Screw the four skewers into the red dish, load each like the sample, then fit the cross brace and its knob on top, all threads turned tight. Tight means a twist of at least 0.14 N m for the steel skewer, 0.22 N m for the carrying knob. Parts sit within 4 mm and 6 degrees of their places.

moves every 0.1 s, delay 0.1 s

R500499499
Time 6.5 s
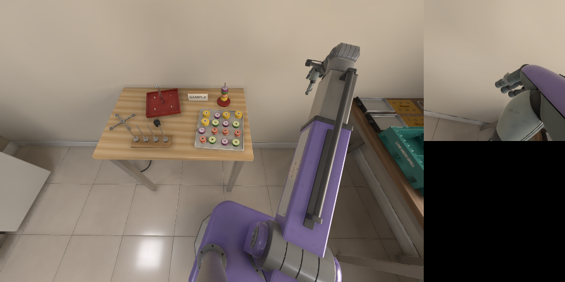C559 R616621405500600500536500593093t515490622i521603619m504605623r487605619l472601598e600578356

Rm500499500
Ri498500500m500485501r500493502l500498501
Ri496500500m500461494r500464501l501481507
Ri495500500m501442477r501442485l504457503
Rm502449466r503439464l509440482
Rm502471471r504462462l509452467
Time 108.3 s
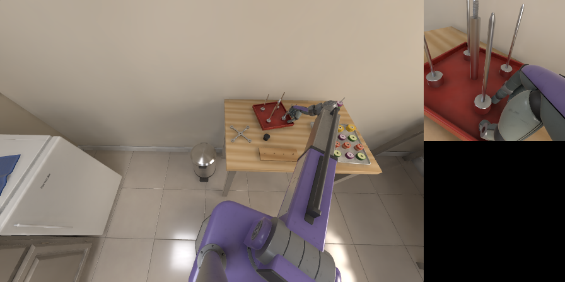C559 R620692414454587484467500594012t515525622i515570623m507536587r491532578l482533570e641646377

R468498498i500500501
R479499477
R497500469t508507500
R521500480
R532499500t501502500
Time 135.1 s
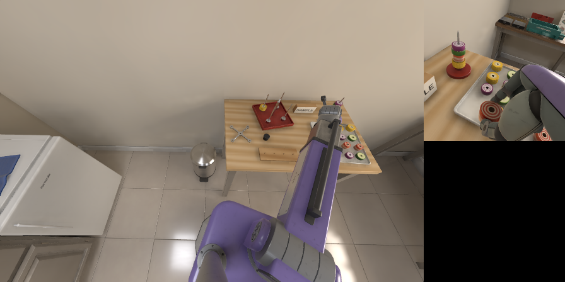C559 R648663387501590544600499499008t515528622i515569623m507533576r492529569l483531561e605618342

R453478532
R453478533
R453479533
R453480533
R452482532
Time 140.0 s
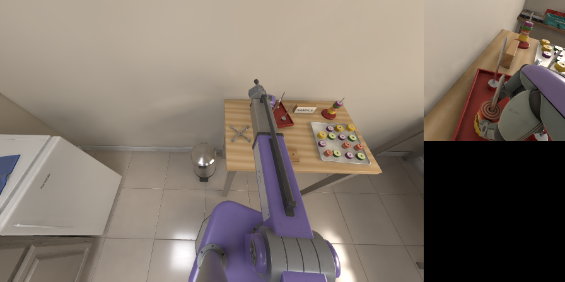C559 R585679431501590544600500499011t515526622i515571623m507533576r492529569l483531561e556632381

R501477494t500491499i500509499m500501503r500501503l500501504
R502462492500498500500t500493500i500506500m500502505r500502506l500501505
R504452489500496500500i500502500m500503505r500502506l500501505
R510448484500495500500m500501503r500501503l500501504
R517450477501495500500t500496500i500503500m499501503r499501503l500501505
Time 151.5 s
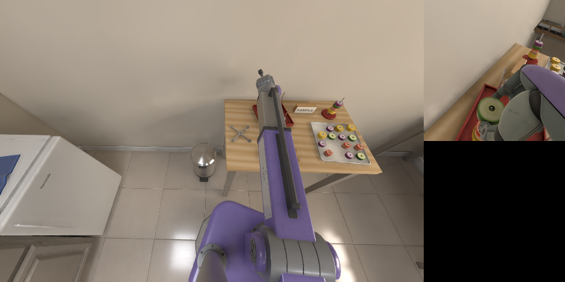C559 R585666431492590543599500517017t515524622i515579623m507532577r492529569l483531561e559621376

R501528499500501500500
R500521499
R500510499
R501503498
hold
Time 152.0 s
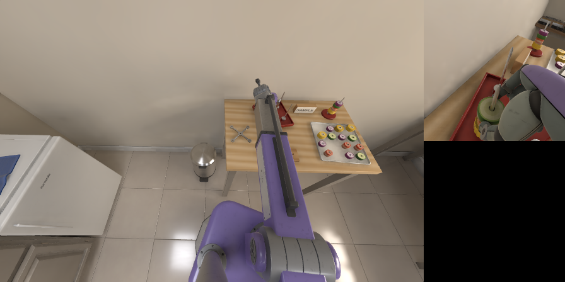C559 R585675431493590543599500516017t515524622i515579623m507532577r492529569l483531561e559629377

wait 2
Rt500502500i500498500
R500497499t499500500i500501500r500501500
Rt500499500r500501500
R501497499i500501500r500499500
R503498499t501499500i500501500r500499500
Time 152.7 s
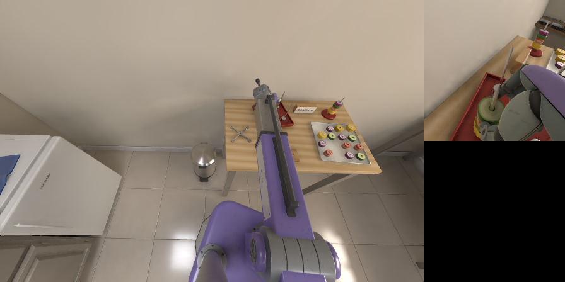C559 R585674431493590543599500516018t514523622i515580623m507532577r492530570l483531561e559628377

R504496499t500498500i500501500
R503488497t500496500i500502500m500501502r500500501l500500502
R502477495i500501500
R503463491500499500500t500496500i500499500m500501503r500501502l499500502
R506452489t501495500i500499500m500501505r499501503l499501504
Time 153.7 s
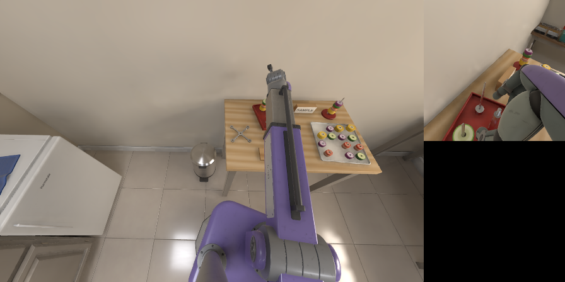C559 R597646418492591540598500519026t515516622i515579623m507536586r491532578l482532569e570603365

R547491463499498500500i499500500
R548499462498498500500t500501500i500498500m499500500r500499499l501500500
R548503463498498499500t500504499i500494500m500498496r500499496l501500497
R548507463498499499500i501495500l501499496
R549510463498499499500t500498500i500504500m500500501r500500501l500501502
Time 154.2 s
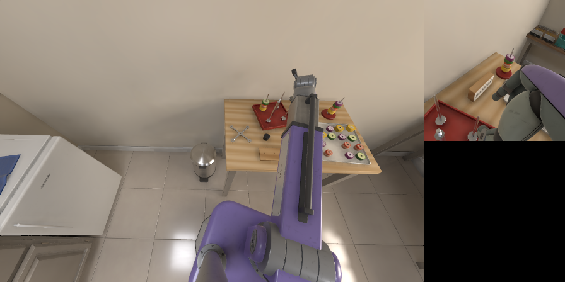C559 R620645401491592538597500523020t515520621i515576623m506535584r491531576l482531567e590603349

R548512464498498499500i500502500r500501502
R548514465498498499500i500503500l500501502
R547515465497498499500i500501500m500501501l500500501
R547516465i500501500l500500501
R547518465498498499500
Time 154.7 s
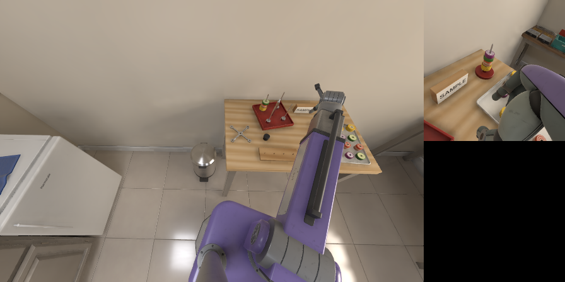C559 R641652385491594534597500526026t515517622i515580623m506536587r491532578l482532570e609608335

R547519466498498499500i500501500
R546520466498498499500
R546521466497498499500i500499500
R546521467
R545523467498499499500
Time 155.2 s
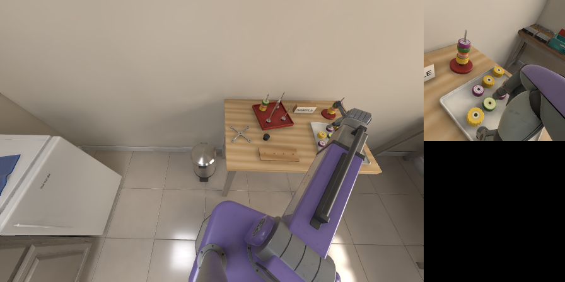C559 R664662369491595530596500529027t515516622i515580623m506536587r491532578l482532570e628616323

R544524468498499499500i499500500
R544525468498498499500
R544526469
R542528469498499499500
R536528473
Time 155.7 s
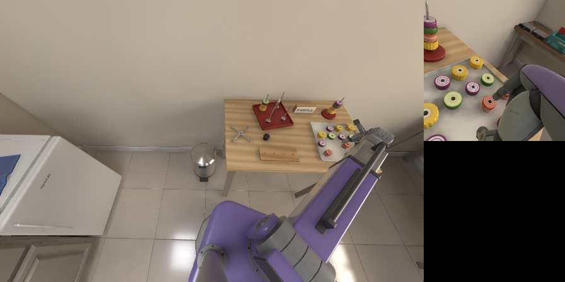C559 R688676352491596528595500532026t515516622i515579623m506536587r491532578l482532570e648626312

R529528478
R519525486499499499500
R508521493
R502512498
hold
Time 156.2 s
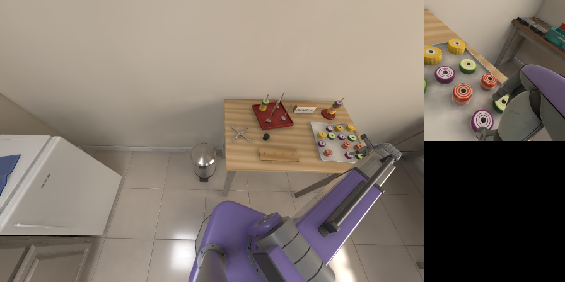C559 R697687346491596526594500533026t515516622i515579623m506536587r491532578l482532570e655636307

hold
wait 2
R499499500
R498499501
hold
hold
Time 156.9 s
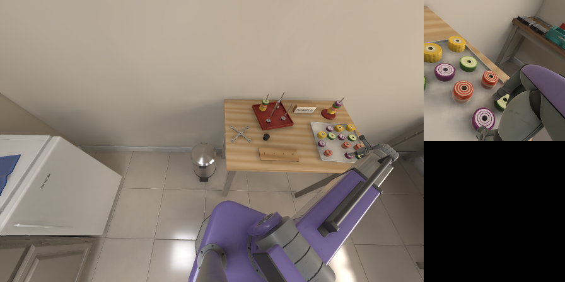C559 R696687347491596526594500533026t515516622i515579623m506536587r491532578l482532570e655636308

hold
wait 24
R499509500
R499517500i500504500
R500520500t500502500i500501500
R500517499
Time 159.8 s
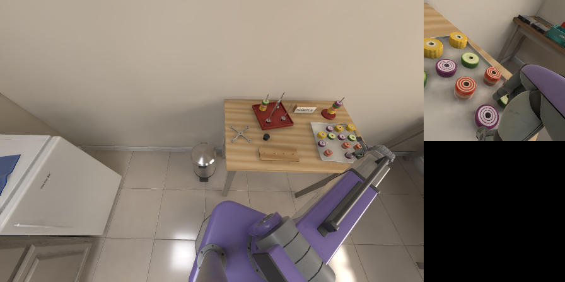C559 R696693347491596526594500533027t515517622i515581623m506536587r491532578l482532570e655640308

R500511499
Ri500499500
hold
Rt500499500i500503500
Rt500504499i500498500m500499498r500499497l501500499
Rt500499500i500502500m499500500r500500499l500500501
Rt500502501i500498500m500500501
Rt500501501m500500501
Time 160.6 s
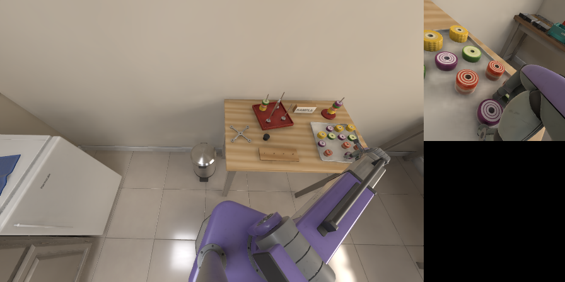C559 R696696347491596526594500533023t515520622i515579623m506536587r491532578l481532571e655643308

hold
Rt500503500i500498500
Rt500504500l501501500
hold
Rt500504500i500499500
Rt500504500
Rt500504500
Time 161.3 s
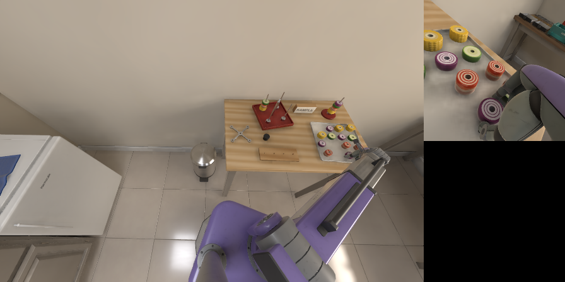C559 R696696347491596526594500533017t515525622i515577623m506536587r491532578l482532570e655643308

Rt499500500i500504500
Rt500504499i500499500m500500499r500499499
Rt500506498i500496500m500498496r500499496l501499497
Rl501499496
Rm500498496r500499496
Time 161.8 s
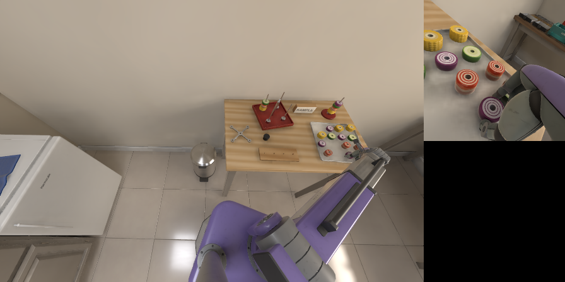C559 R696696347491596526594500533014t515527622i515578623m506535585r491531576l482532569e655643308

Rm500498496r500499496l501499496
Rt500503499m500498496r500499496l501500496
Rm500499496r500499496
R499494500r500499496l501500498
R499484500
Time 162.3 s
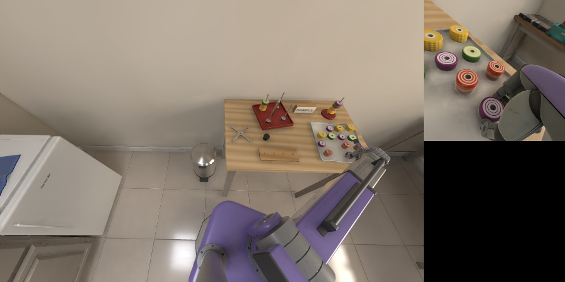C559 R696696347491596526594500533013t515528621i515578623m506533579r492530571l483531563e655643308

R494474504m500500497r500500496l501500499
R483468512
R471467521500501500500
R462468528
R458472531
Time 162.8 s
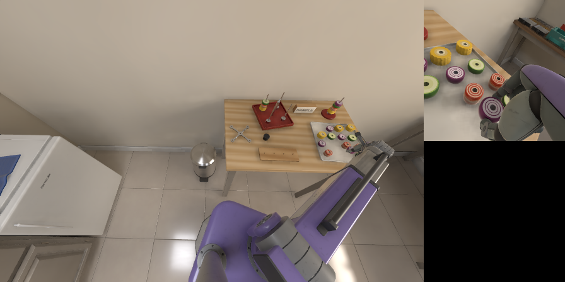C559 R689683352491596526595500533013t515528621i515578623m506533576r492530568l483531561e646631313

R456474533500501501500
R455476533
R455477533
R455477534501501500500
R455478534
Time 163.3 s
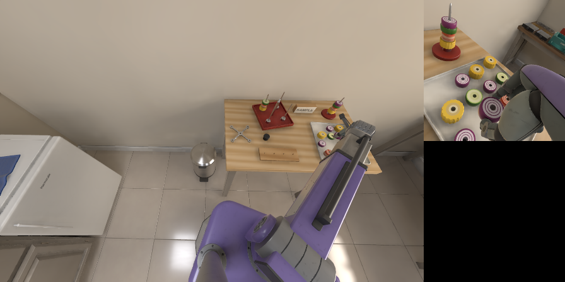C559 R667671368492596526595500531013t515528621i515578623m506533576r492530568l483531561e627621327

R455479534
R455480533500501500500
R454481534
R454481534500501501500
R455482534
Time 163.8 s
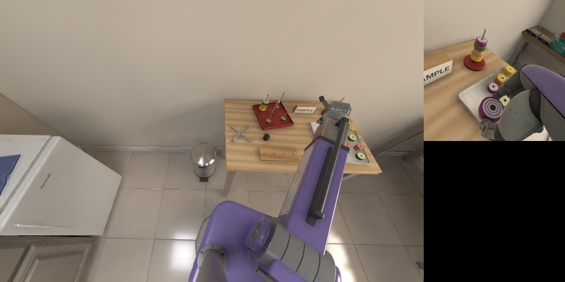C559 R645661385493596526596499529013t515528621i515578623m506533576r492530568l483531561e608613341

R454482534501501501500
R454483534501501500500
R453484535
R453485535500501500500
R454486534
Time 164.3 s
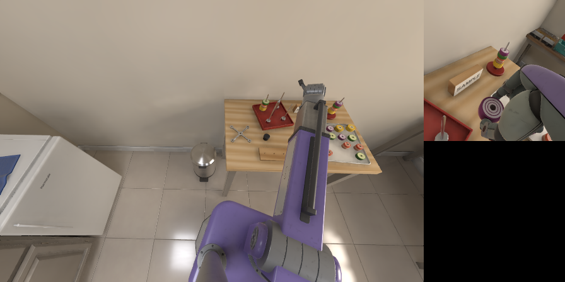C559 R622653403493596527596499527013t515528621i515578623m506533576r492530568l483531561e589606356

R453487535
R453489535500501501500
R453491535
R453494535
R457499532501500500500
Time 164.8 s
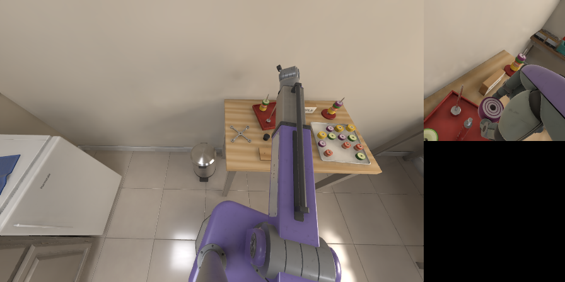C559 R599648420493596526597500525013t515528621i515578623m506533576r492530568l483531561e570602373

R462506528
R472512520
R483516512
R493514504
hold
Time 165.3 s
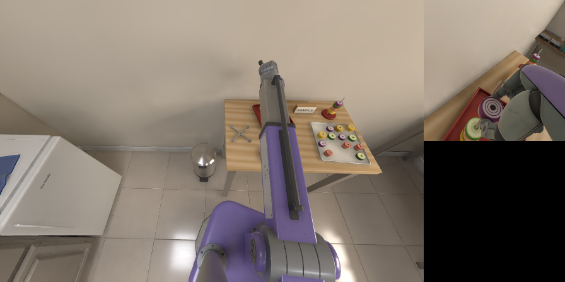C559 R584653431494596527597500525013t515528621i515578623m506533576r492530568l483531561e559607382

hold
hold
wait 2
R502498498
hold
R502499498
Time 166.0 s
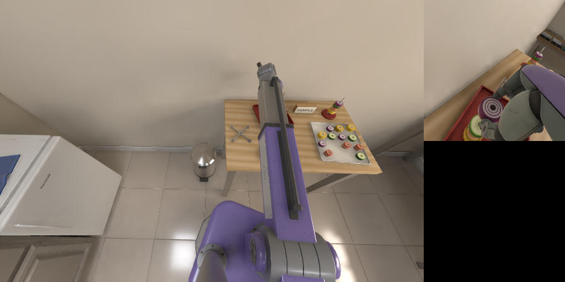C559 R584654431493596527597500525013t515528621i515578623m506533576r492530568l483531561e559608382

R501499498500501500500
hold
hold
R501501499
R501504499
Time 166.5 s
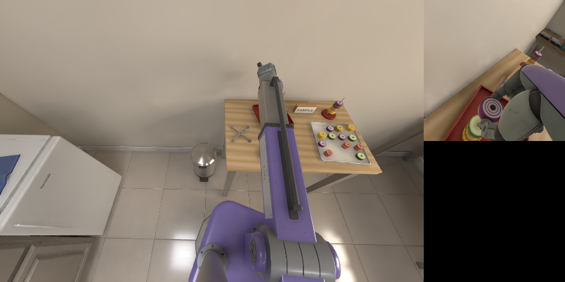C559 R584654431494596527597500524013t515528621i515578623m506533576r492530568l483531561e559608382

R501508499
R501512498
R501517498
R501521498
R501524499
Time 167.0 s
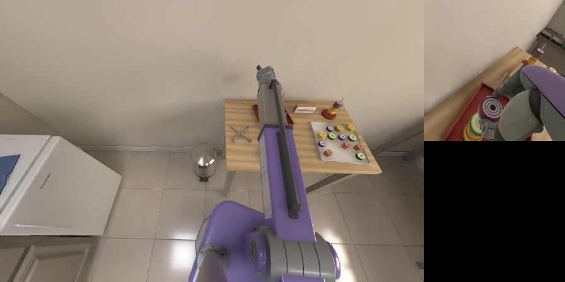C559 R584660431494596527597500524013t515528621i515578623m506533576r492530568l483531561e559614382

R500525499
R500520499
R500514498
R501507498
hold
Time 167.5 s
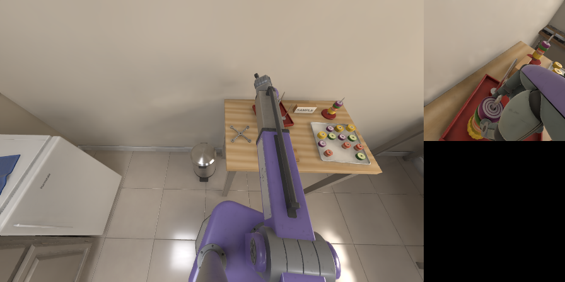C559 R584670431494596527597500524013t515528621i515578623m506533576r492530568l483531561e559622382

hold
hold
Rt499501500i500498500r500500499
R501498499t500501500i500501500r500501500l501500500
R501497499t500499500r499500500l499500500
Ri500501500r500500499l499500500
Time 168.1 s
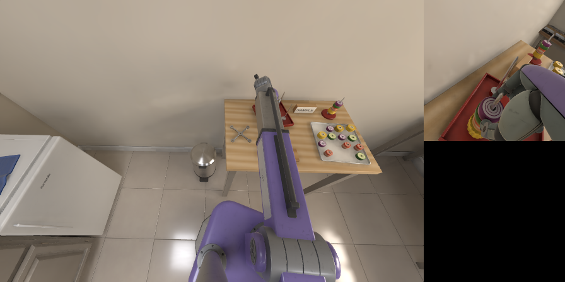C559 R584671431494596527597500524014t515527622i515579623m506533576r492530569l483531560e559622382

R503497499t500499500i500501500r500500499l500500501
R505496499t500498500i500501500l501500500
R505488498m500500501r500500501l501500501
R505478495t501498500
R509467489501499500500i500499500
